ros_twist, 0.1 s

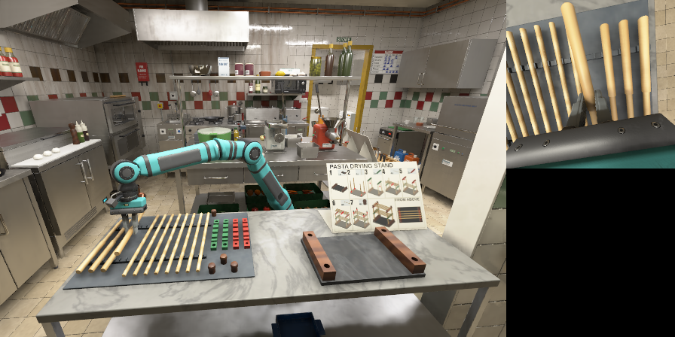R 304 -860 81, 20 -6 -98, -28 -96 0, 17. Base. Camera 1146 -753 589, -85 40 -34, 42 91 0

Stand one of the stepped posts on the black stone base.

twist: {linear: {x: 0.061, y: 0.074, z: 0.103}, angular: {x: -0.07, y: -0.28, z: 0.61}}
gripper: {position: 0.009}
cmd_vel: {linear: {x: 0.000, y: 0.000}, angular: {z: 0.00}}
